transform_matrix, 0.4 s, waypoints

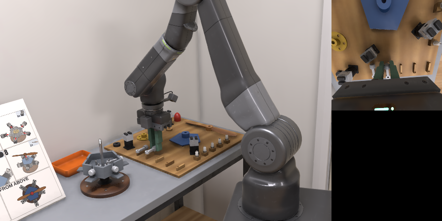R 444 -189 858, 0 0 -100, -91 41 0, 16. Base. Camera -26 988 1424, 32 -89 -33, -94 -32 -6
matrix: -0.413 -0.911 -0.004 0.444 -0.911 0.413 -0.002 -0.189 0.003 0.003 -1.000 0.858; gripper: 0.016
base: 0.000 0.000 0.000

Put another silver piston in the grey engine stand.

matrix: -0.222 -0.975 -0.003 0.469 -0.975 0.222 -0.002 -0.155 0.003 0.003 -1.000 0.903; gripper: 0.000
